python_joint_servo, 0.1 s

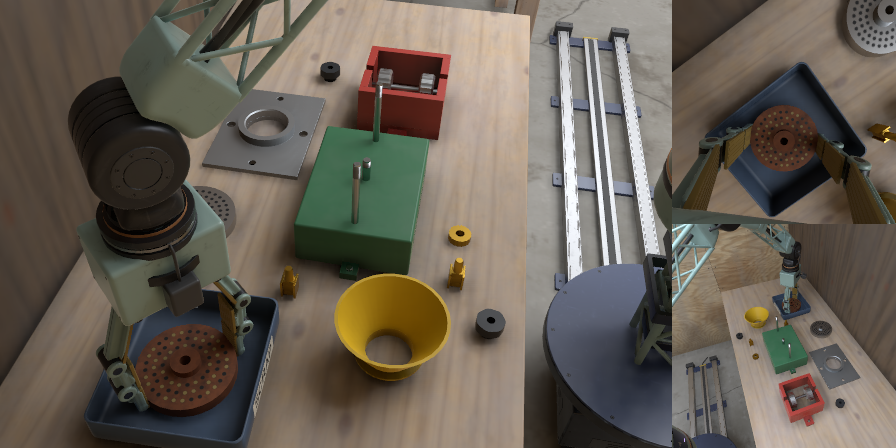R joints -38 62 70 0 48 -100, 802 592 843, 0 0 -100, -68 -74 0, 115. Torso joints 164. Camera 543 1009 1555, 13 -69 -72, -98 -19 1
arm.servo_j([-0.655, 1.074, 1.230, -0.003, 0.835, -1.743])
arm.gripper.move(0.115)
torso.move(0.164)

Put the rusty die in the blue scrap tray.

arm.servo_j([-0.656, 1.070, 1.230, -0.006, 0.841, -1.740])
arm.gripper.move(0.106)
